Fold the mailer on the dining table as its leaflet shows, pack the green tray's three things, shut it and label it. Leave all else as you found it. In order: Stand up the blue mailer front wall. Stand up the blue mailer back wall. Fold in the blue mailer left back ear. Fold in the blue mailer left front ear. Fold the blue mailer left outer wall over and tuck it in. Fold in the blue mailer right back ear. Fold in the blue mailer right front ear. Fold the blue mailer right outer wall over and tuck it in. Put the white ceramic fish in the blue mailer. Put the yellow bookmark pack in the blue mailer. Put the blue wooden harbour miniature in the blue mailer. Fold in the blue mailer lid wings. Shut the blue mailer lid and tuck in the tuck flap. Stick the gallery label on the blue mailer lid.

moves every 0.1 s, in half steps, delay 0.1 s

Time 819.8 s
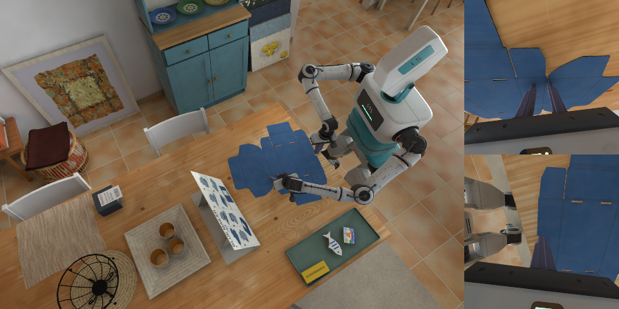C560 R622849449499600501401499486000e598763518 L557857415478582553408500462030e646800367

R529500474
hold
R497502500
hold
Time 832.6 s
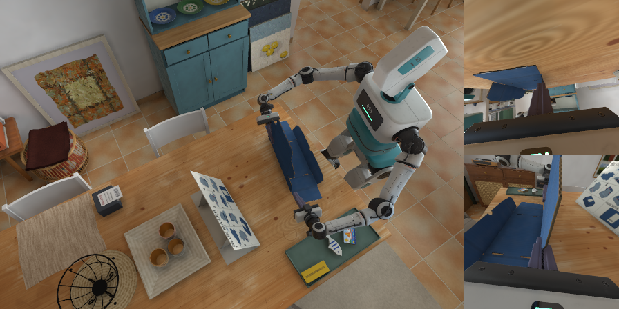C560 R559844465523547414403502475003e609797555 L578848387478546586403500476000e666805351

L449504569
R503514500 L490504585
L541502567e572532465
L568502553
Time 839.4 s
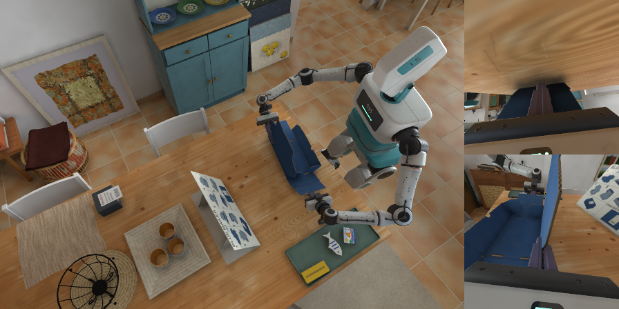C560 R559844465525544414404502473003e608797552 L597854402478555581404500474000e686807344

R503516497506502505500 L493464525467496496500
L490470528465496495500
L492474532464494494500
L491482536463494495500
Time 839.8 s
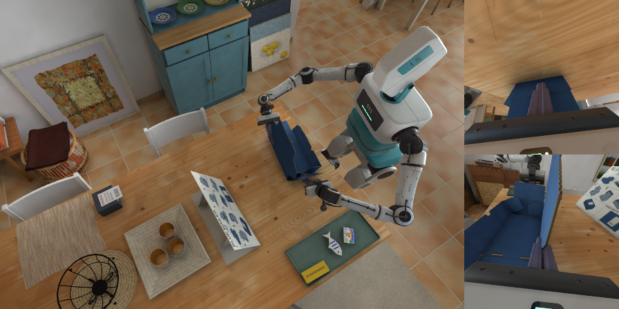C560 R560844464524544414404500474003e609797555 L595847408477574563404495471000e682800341

L489488535464496497500
L492494522478498498500
hold
L499502502501500498500
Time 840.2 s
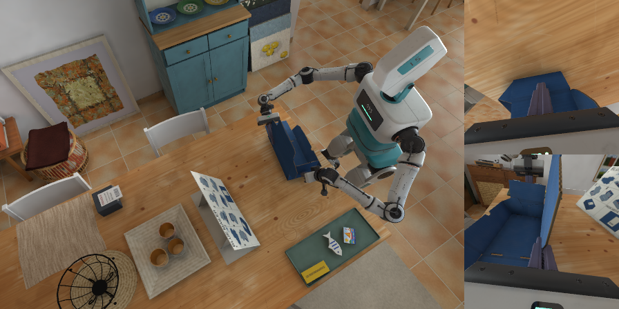C560 R560844464524545414404500474003e609797555 L594844414477586545405490470000e672798344

hold
hold
L521504506500506503523
L541504510499510504540
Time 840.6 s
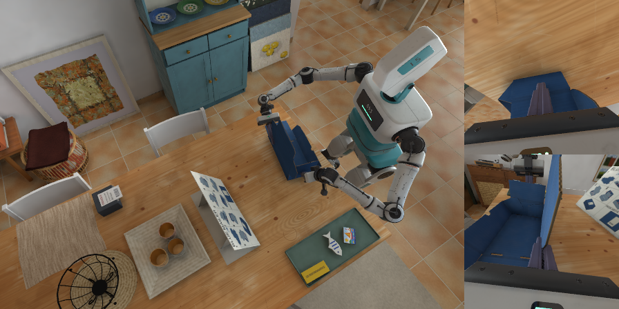C560 R560844464524545414404500474003e609797555 L594844414477586545405491470000e671798344

L545504511500508503540
L539506509502502501540
L537506512500500500540
L535504511500502500540e520490488
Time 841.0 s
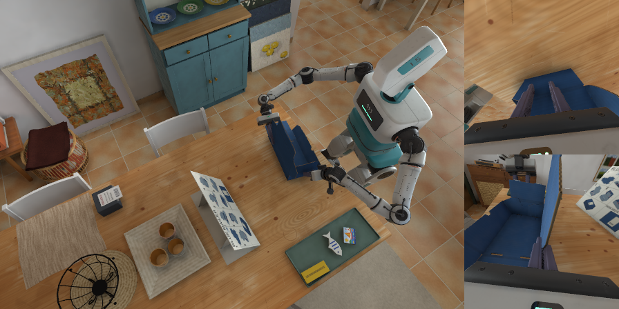C560 R560844464524545414404500474003e609797555 L603845416477586545404488474051e677797341

L535504511501502498529
L535504511501500498521
L538504510
L535504511500502500504
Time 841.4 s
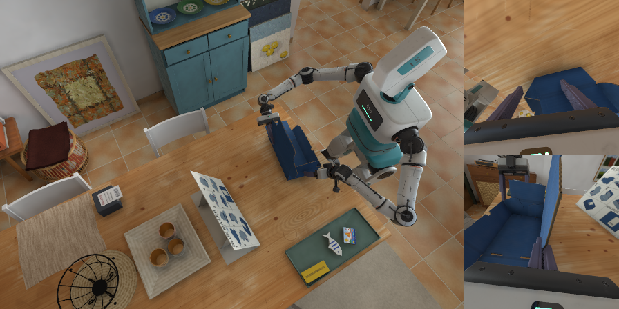C560 R560844464524545414404500474003e609797555 L611845419477586545404488474101e682796339

L521502506
L505502504500496500500
L491502511497476497500
L483502517493458497500
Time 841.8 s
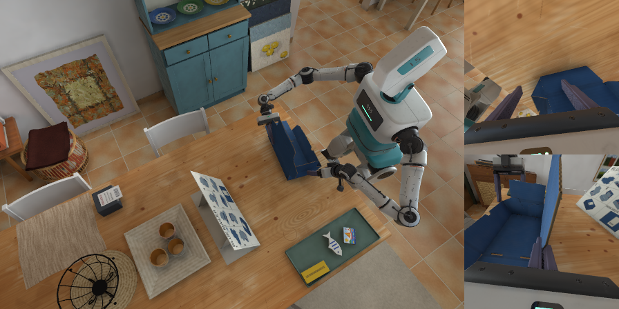C560 R560844464524545414404500474003e609797555 L615846420475587544405488471105e685795338

L458498507493468499500
L438494491493488502500
L439492484488498506500
L452486487477500512500
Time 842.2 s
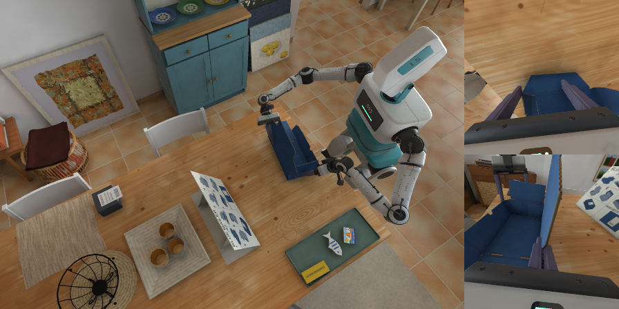C560 R560844464524545414404500474003e609797555 L606845420468589533412485454105e677799342

L471482495465502518500
L486478504455510520500e438516542
L492484517456528510500e433512548
L491492526461544497503
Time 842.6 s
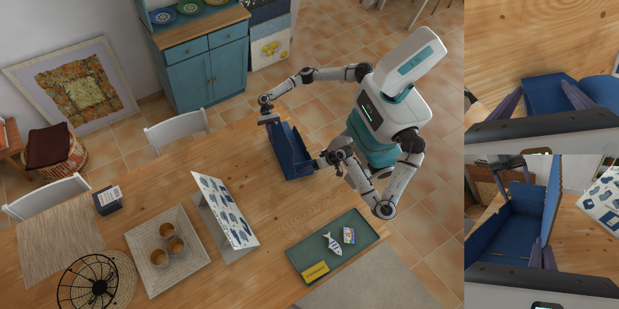C560 R559844464523545414403500474003e609797555 L601841419458591509414464464105e666801348

L492506529469552485500
L495512525478554480500
L512514510487560481500
L526512493494566488489
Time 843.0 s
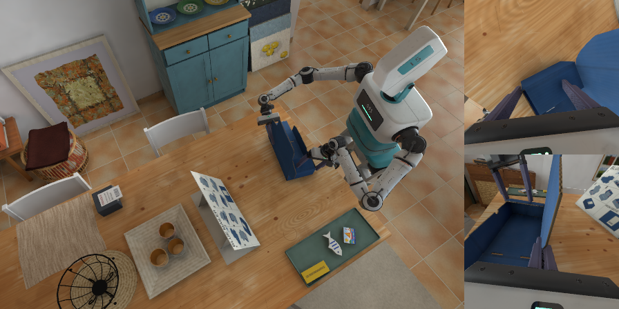C560 R559844464523545414403500474003e609797555 L600842424470595502405470505109e653798357

L514510483500570497500
L493508484502566507468
L477508500501548514500
L466510514495530516464
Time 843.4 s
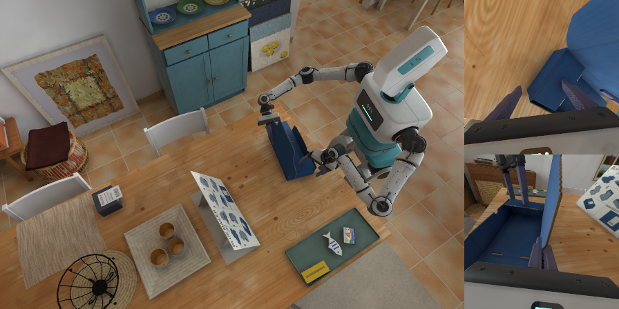C560 R559844464523545414403500474003e609797555 L601843421472595516419468549096e659795350

L455518508474522507500e448494535
L444526496454522496491e412482565
L435530488446524500500
R504514498 L429530486448526510479
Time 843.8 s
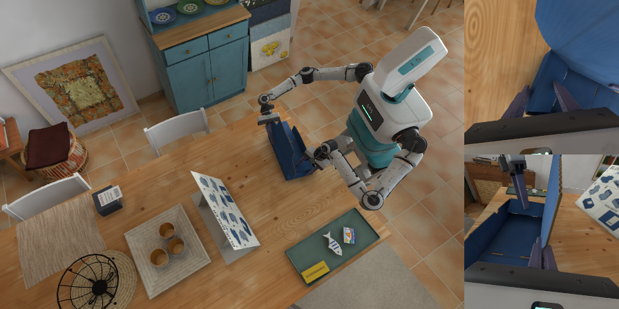C560 R559844464522546414403499475003e609797555 L593847421472596499431481570064e651794356

L431530480453528523500
L430524487460532537490
L441520483465534546479
L454512483473536550471e522506476
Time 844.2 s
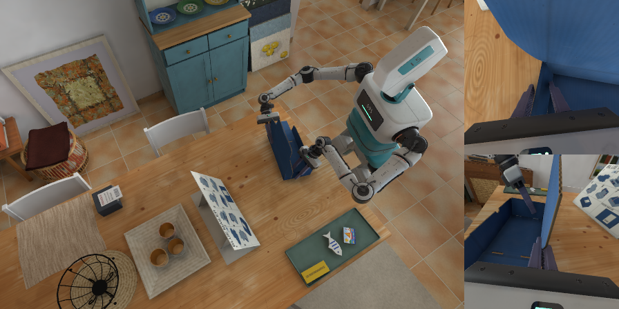C560 R557844466519546414403498478003e610797556 L581851416452584475452498588035e642792364

L466514478475528550500e527510473
L475516477478518546490
L481516485486506530492
hold
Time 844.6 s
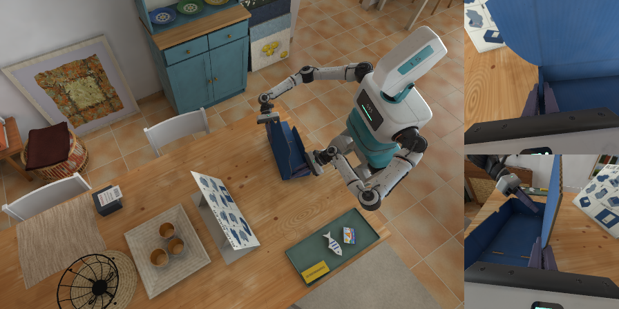C560 R557844465519546414403498477003e610797556 L577851414422560481476499597012e649792357

hold
L498498499499494502494
hold
L497498500500496500497
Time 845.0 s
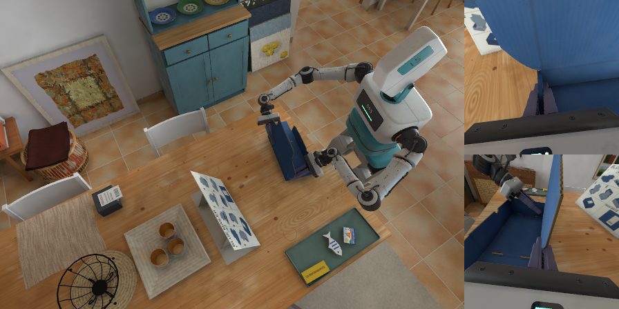C560 R559844464522546414403499475003e609797555 L577852413421558479474500597009e650794357

hold
hold
R500500500500500500500 L500500500500500500500
hold
hold
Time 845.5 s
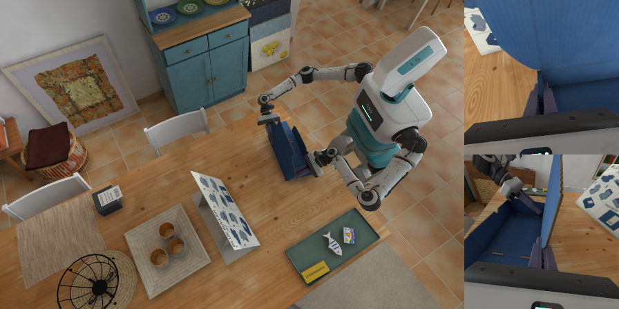C560 R559844464522546414403499475003e609797555 L577852413421558479475500597009e650794357

hold
hold
L501516498
L501532498500500500500
L504548495
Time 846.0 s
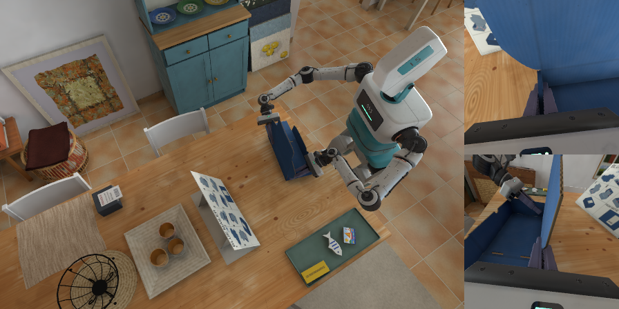C560 R559844464522547414403499475003e609796555 L577852413421557479475500597009e650794357

L505560494500500500504
R498504499 L505560494
hold
hold
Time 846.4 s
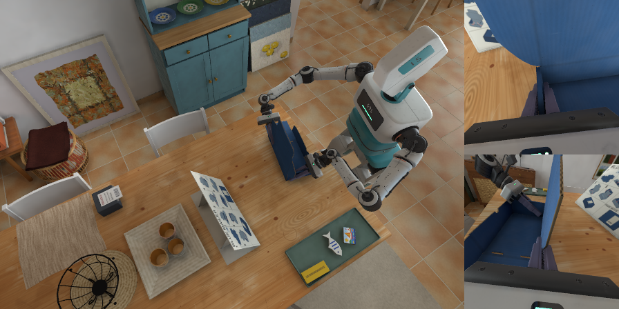C560 R559844465522547414403499475003e609797555 L577855413422560481475499597013e651796357

hold
L500530490
hold
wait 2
R498500499500500500511
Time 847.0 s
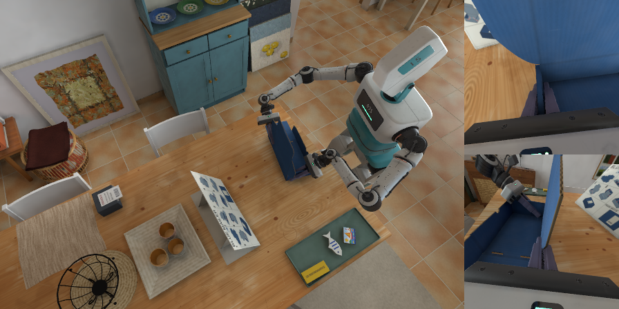C560 R559844465522547414403499475003e609797555 L577856414424562481475499597014e651795357

hold
hold
hold
hold
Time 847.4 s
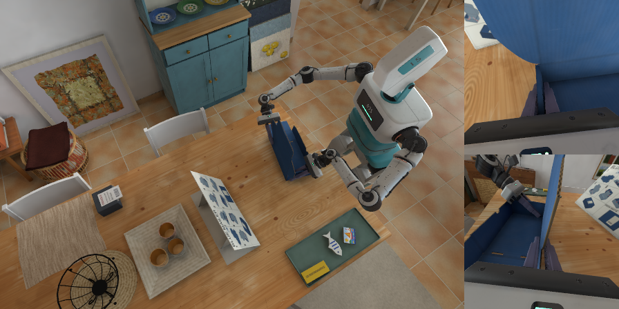C560 R559844464522547414403499475014e609797555 L577856414424562481475499597014e651795357

hold
R497506510503500500540 L499528492494498511495
R496508527509500502540 L499522492495498509500
R496510540513502503540 L499518494497500507500
R498510544516502503540 L498512496495500506500
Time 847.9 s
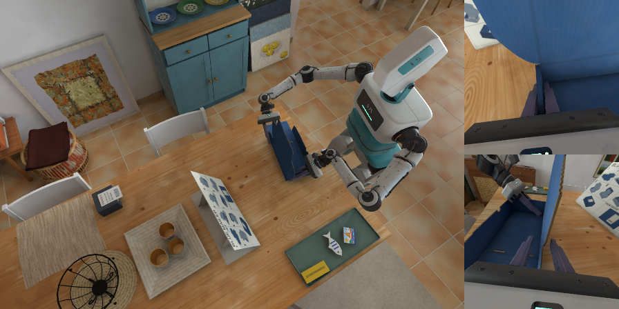C560 R559845467521549416403499475053e610796557 L577856414424562481475499597014e651795357

R505510545516500503540 L498508499496500505500e495502506
R513508547515496504540 L499502502
R531506551516488505540 L497500503499498504500
R552502553516480505532 L499500502500498503497
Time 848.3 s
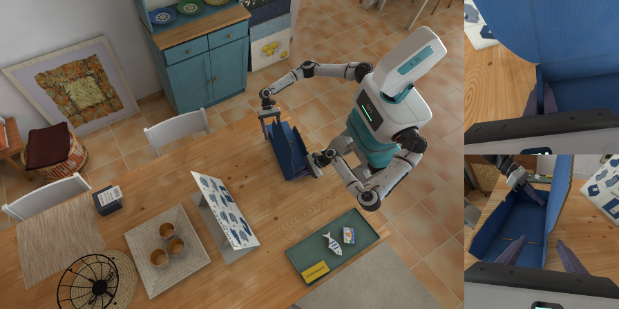C560 R560847477520559422403499475092e612792564 L577856414424562481476500597010e650795357

R560502553512468504500 L498500499497500503506
R547502553506452502500 L498502499499500502500
R527502540503456500511
R513502519501478498500
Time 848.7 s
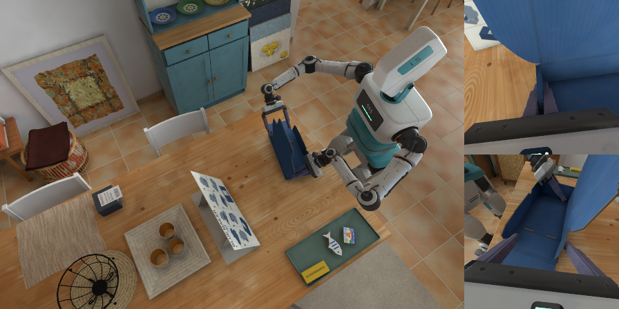C560 R571847489534566434412498453124e613789568 L577856415423562482477500597009e650795357

R518502509500492497500
R537502515495494496500
R542502506491506495500
R524500483488532493500
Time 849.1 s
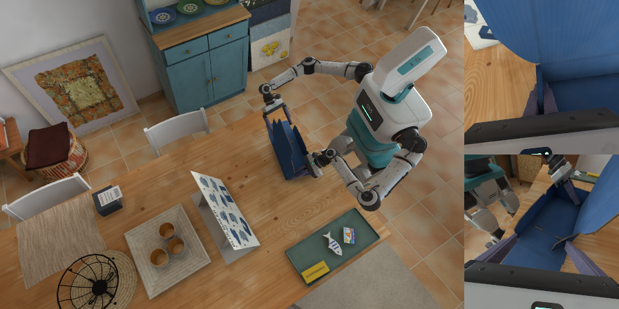C560 R576847493543565437418499443128e613789568 L577856414424562482476499597010e650795357

R505500468486548491472 L498500499
R495500465485548493500e546502548
R485500465484534495460e524506522
R475500464484516495460
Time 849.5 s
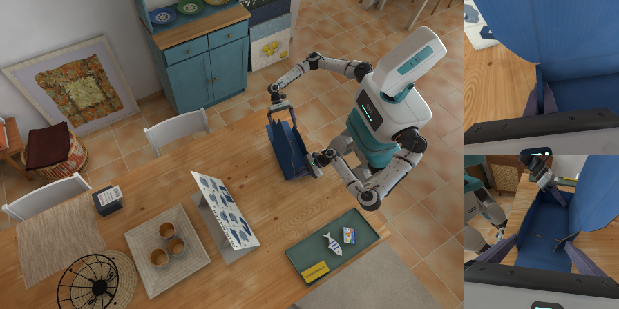C560 R578847488525557421405499469122e623790579 L577856414424562481476500597009e650795357

R477500458485504496495
R493498451490500497500
R511500445494500498540
R514500444497500500540
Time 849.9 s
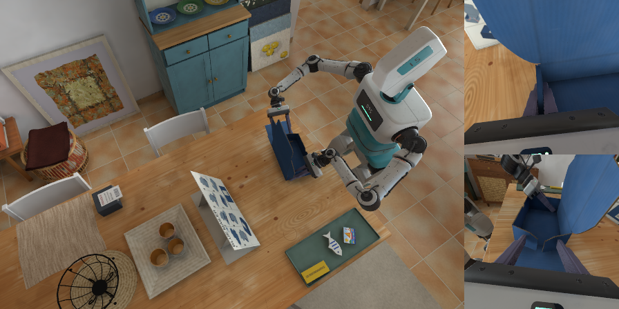C560 R575847479521547414403499476082e622794576 L577856414424562480475500597009e650795357

R516500449500498500540
R514502454500498500519
R509502466
R505502484
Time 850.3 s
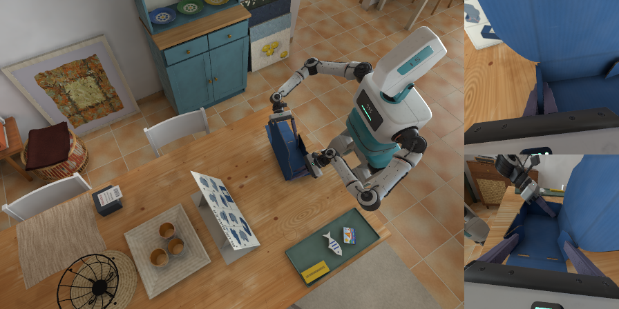C560 R577847468521546414403500476122e620796572 L577856414424562480475500597010e650795357

hold
hold
hold
hold
R493498525500500500490 L499500502499500502490
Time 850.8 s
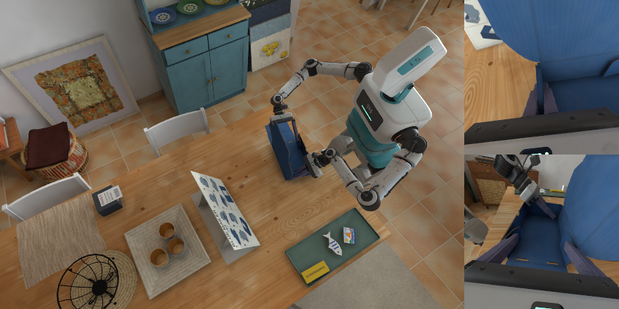C560 R578847466521546414403499476124e619797571 L577856414424562480475500597009e650795357

R487496548500502500490 L499498502
R485496557500502500460 L499498494500502500500
R487496557500502500460 L500498487
R483486571500502500460 L501498486506502502500
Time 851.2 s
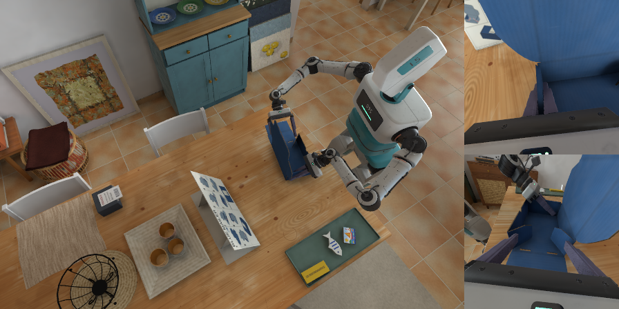C560 R576846476521546414403499476113e621796574 L577856413424562481476500597009e650795357

R478480593500502500460 L502496488512502504500
R477480608500502500460e519472531 L502496488516502505500
R479486612500502500460 L501496486517502504500
R478490616500502500460 L501496486
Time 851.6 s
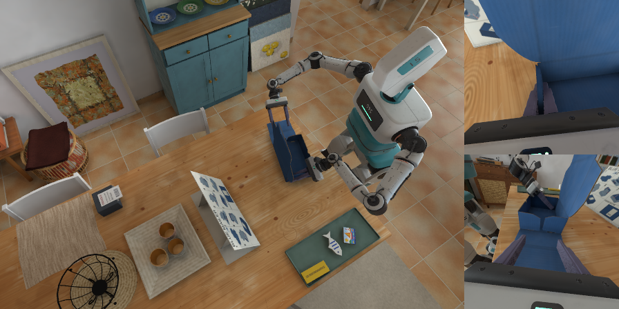C560 R571842497519546413402499478084e625791581 L577855410422561487477491597009e655794352

R482502609 L502498488504502501500
R492540561500500500460 L500498490
R503574503500500500460 L502500488500502500500
R513564449500500500460
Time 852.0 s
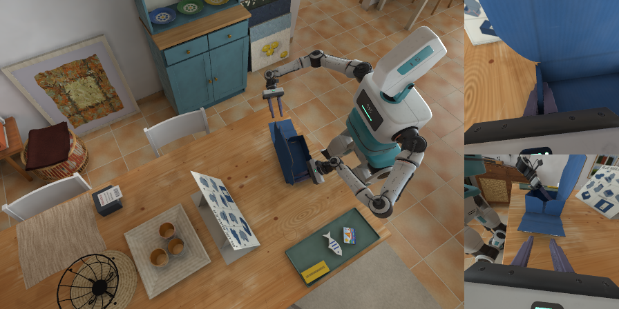C560 R569847514518546413402499479044e627790583 L578855407422561490478488597009e659792348

R517532419502502501463
R520510405 L500500500496500499500
R522504407502500501500e492504491 L500502500487500497500e479496514
R517504419501498508500e492502491 L499504502484500497500
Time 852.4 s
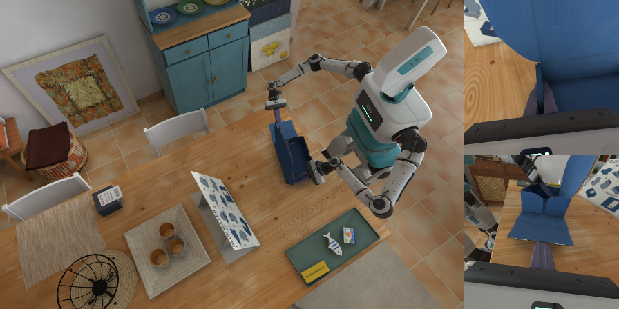C560 R572854497517547413402499480000e627795580 L578855407422562489479491597009e660792348

R514502432500494523500e500504497 L499504504487500497500
R510488459501486547500e511492514 L500502503491500498500
R506472477503480569500e520478529
R504466483505476579500
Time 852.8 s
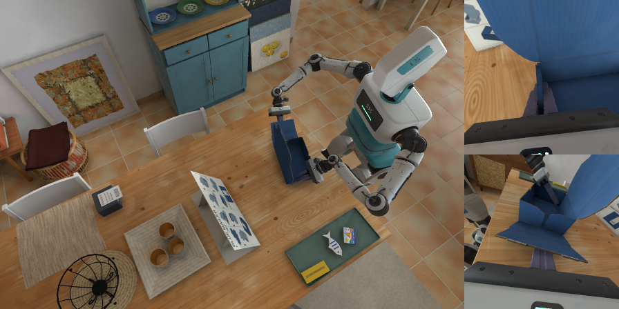C560 R575852485511551415407475472000e627795580 L577855407423562485480498598009e656792351

R505470481508472579500
R506474477511470578500
R507476475512468577500 L500502497
R509480474516466575500 L500502497496494499500
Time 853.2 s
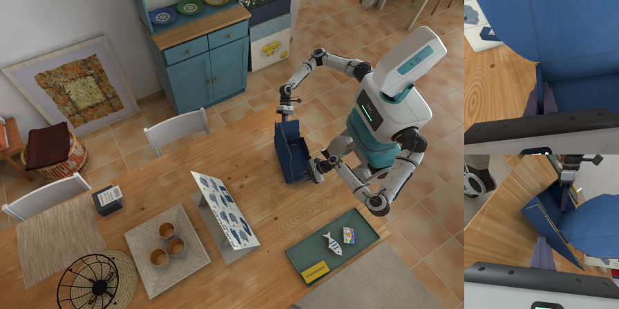C560 R576846480494560420445431453000e631790586 L578855408422561487482498598009e656791350

R508484471519466575500
R508488471522464572500
R509492474523466567500
R505496481514478543500
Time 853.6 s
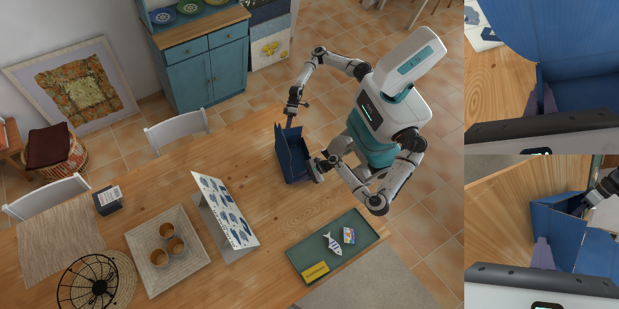C560 R577843475480564426502425434000e631787587 L578856408423561485481499598009e656791351

hold
hold
hold
R498486512497500497540
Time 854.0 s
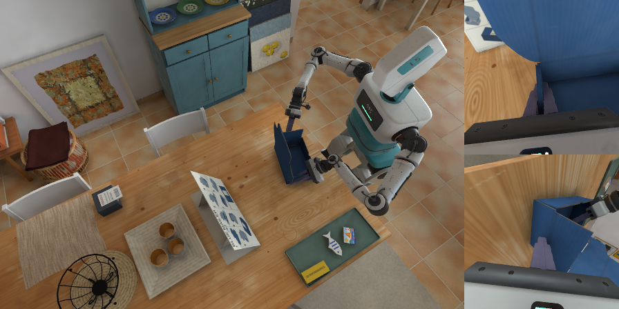C560 R577842473476565428515429431000e630787586 L578856407423561484480500598009e655792351

R495468525494502498540
R492458529494502498540
R491460526494500498540
R495474516496500499524
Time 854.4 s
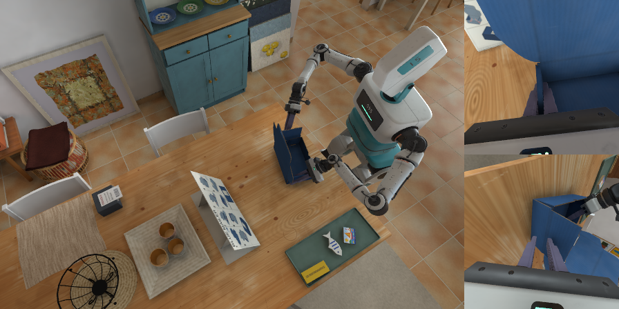C560 R576836478477563426514426434038e633784589 L578855407423562484479499598009e655792351

R498492506
hold
R498500496
R499500479
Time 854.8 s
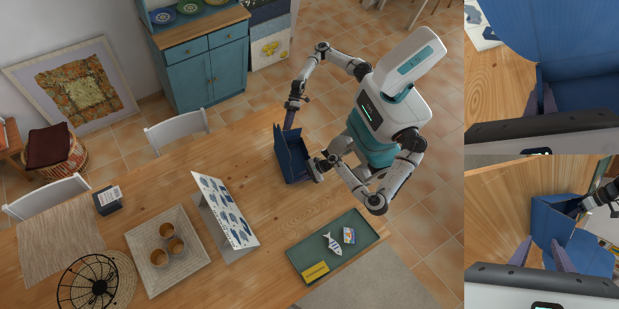C560 R576834479477562425514426435052e635783591 L578856407423562483479500598009e655792351

R497500462
R494504454502500501500e464512471
R492508455506502502500
R491512457513502503500
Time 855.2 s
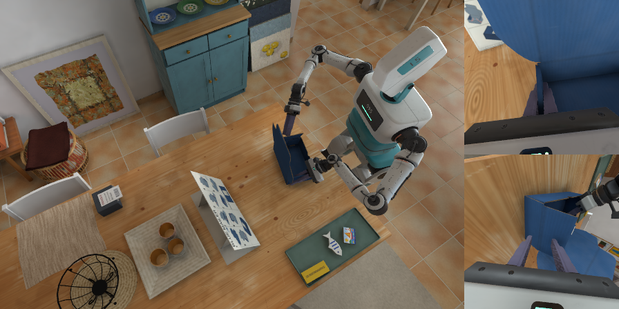C560 R575834471476562426514426434051e630785587 L578856407424562482477500597009e655792352

R489518460522500505505
R482524468535500508500
R480528476545502511504
R479530485549506516500
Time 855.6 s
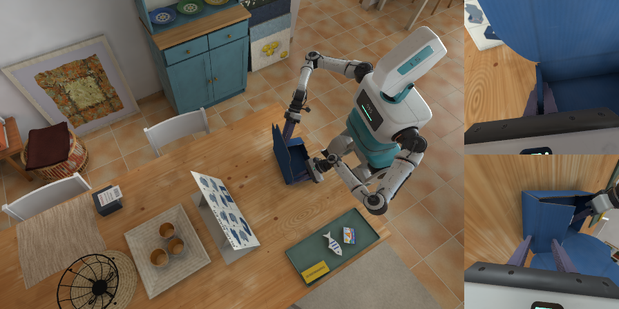C560 R572838464473575439517442421056e620787577 L577856407424562482477500597009e655792352

R478530490549508522496
R477532494547508525500
R477532494541506528491
R474536497535506533500
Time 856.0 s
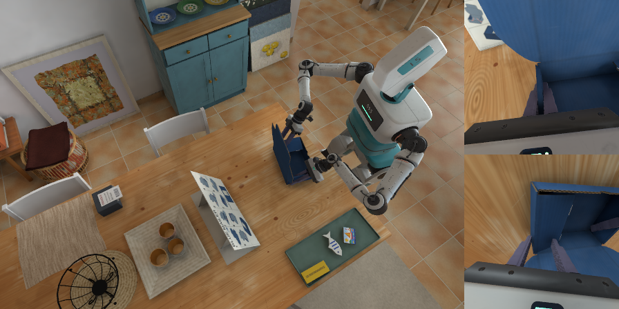C560 R567844462458585470519476405046e607787559 L578856407424562482477500597009e654792352

R476538498525504539490
R478534508514504543490
R482522509503502541490e505522494
R491510508498500534475e486468491
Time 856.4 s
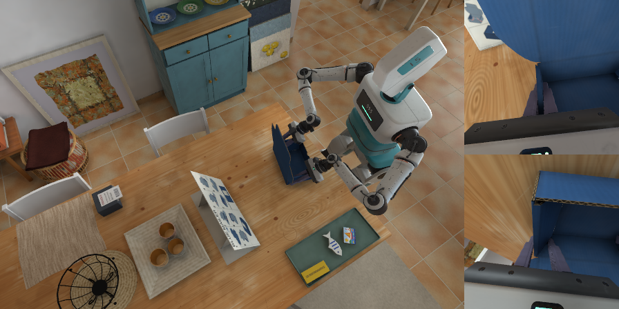C560 R562849463433572485519498402028e604791547 L578856407424562482477500597009e654792352

R501506506497498526500e466408465
R502508510498502522490e460372429
R497508516500504516492e474398425
R495508516e491454457
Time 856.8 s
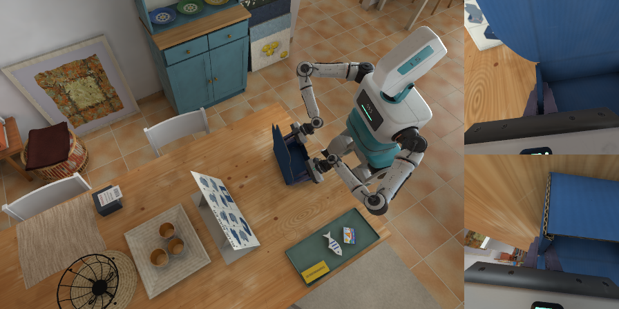C560 R562848463420557481522498402014e599775541 L578856406424562482478501597009e655792351

R494510513503506500500
hold
L502498501
hold
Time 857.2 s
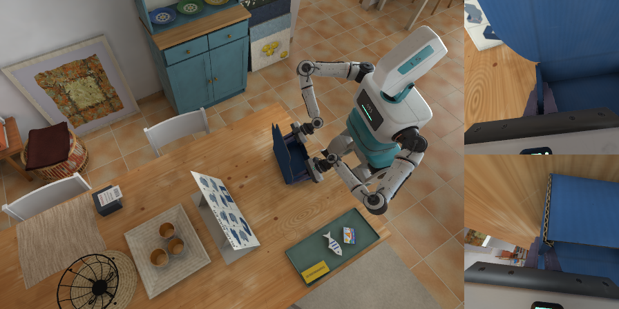C560 R562848465419556481521497402012e598768537 L577856407424562482477500597009e654792352

hold
R498510506504504498495
hold
hold
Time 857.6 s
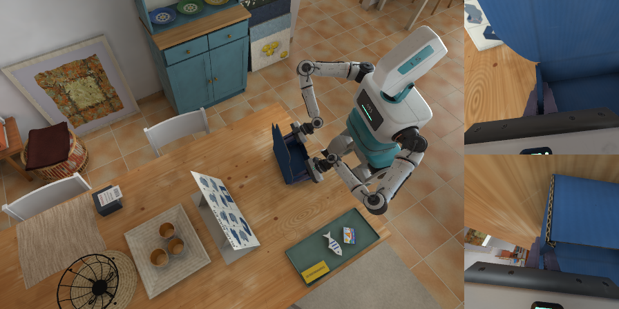C560 R562848465419556481522499402009e598768537 L577856407424562482478500597009e654792352

R499516504e498500483
R501528506e497496472
R502538507e496496463
R504550511e497502462
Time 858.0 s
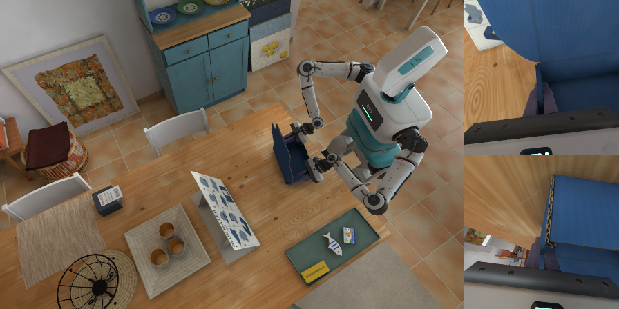C560 R562849465419555481522499402009e598766535 L577856407424562482477501597009e654792352

R506558512503506497504e497508459
R507568513503508497510e498518452
R507560513501508496503e499518460
Re499520479
